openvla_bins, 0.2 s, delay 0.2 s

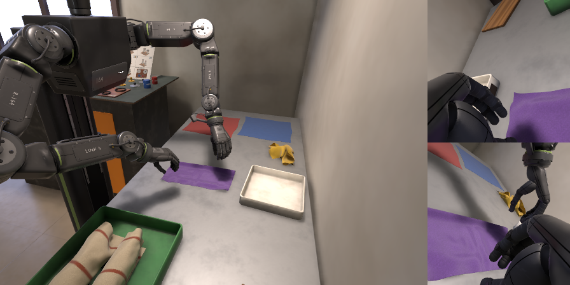R -164 93 854, 18 78 61, 82 -46 35, 20, tips 13 23 104, 17 56 106, 3 56 105, -11 56 102, -23 57 91. L 14 49 929, -1 90 44, -39 -40 83, 24, tips 13 -21 104, 17 -58 105, 3 -58 105, -11 -58 102, -23 -59 92. Base. Camera 1383, 3 -88 -48

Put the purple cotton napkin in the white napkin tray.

130 128 124 125 136 137 63 128 128 128 128 128 128 128 128 128 128 128 128 128 128 128 125 120 136 126 118 122 76 128 128 128 128 128 128 128 128 128 128 128 128 128 128 128 128 128 128
